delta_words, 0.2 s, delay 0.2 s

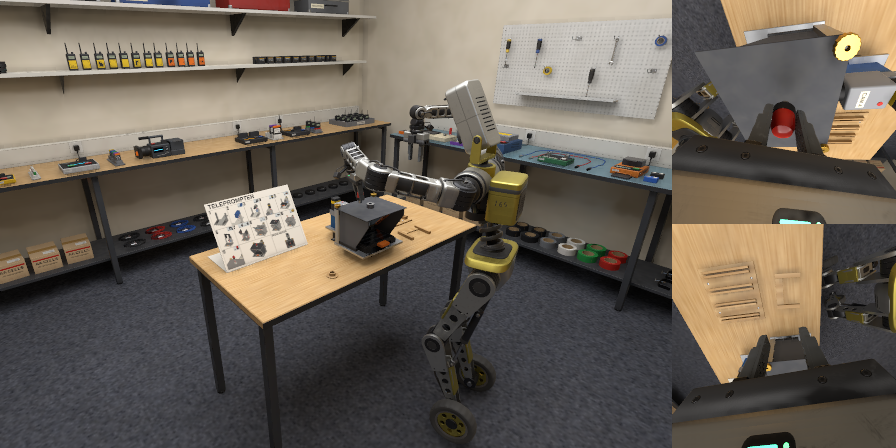R 367 486 1910, 0 100 0, 72 0 -69, 42. L 99 595 1687, 23 97 8, -36 1 93, 30. Base. Camera 874, 0 39 92, 100 1 0

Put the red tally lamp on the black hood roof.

R right 0 tipaway 0 L right 15 away 8 cw 1 close 30
